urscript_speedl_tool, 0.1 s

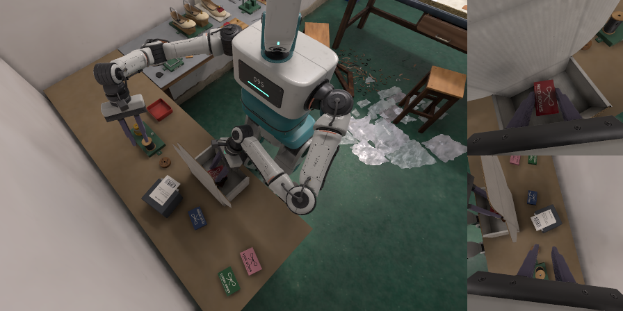R -389 718 456, 2 96 -29, -93 -9 -37, 34. L -127 916 402, -47 86 -20, -40 0 92, 54. Base. Camera 990, -5 88 47, 100 5 0

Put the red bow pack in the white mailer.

speedl(in_tool([0.000, 0.000, 0.000, 0.00, 0.00, 0.00]), a=5) # right
rq_move(187) # right
speedl(in_tool([-0.032, -0.001, 0.059, 0.00, 0.00, 0.00]), a=5) # left
rq_move(154) # left
set_base([0.000, 0.000, 0.00])
